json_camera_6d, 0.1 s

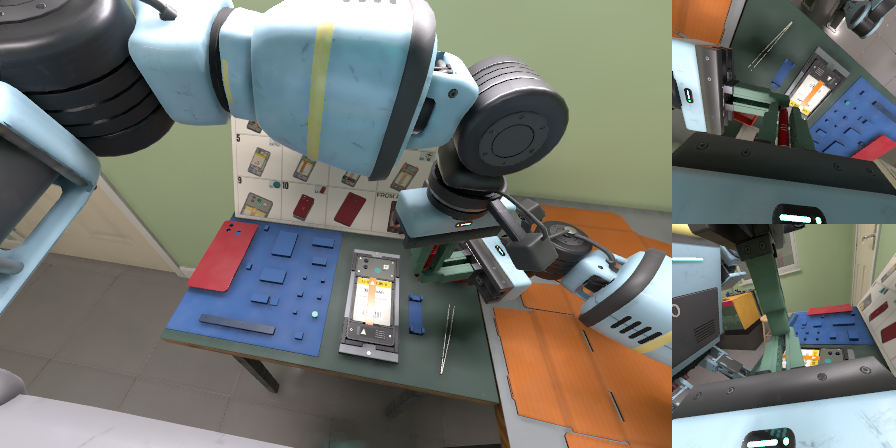R 131 68 383, -98 13 -12, -18 -74 65, 7. L 125 53 364, -1 66 75, -98 13 -13, 17. Base. Head 9 49. Camera 443, 0 -66 -75
{"right": {"position": [0.131, 0.068, 0.383], "rotation": [0.000, -0.662, -0.750, -0.175, -0.738, 0.652], "gripper": 0.007}, "left": {"position": [0.125, 0.053, 0.364], "rotation": [0.181, 0.740, -0.648, -0.984, 0.130, -0.126], "gripper": 0.017}, "base": [0.000, 0.000, 0.000], "head": [0.152, 0.849]}

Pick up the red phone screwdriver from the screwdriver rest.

{"right": {"position": [0.131, 0.068, 0.383], "rotation": [0.001, -0.662, -0.750, -0.176, -0.738, 0.651], "gripper": 0.000}, "left": {"position": [0.125, 0.053, 0.364], "rotation": [0.180, 0.740, -0.648, -0.984, 0.129, -0.127], "gripper": 0.000}, "base": [0.000, 0.000, 0.000], "head": [0.153, 0.848]}
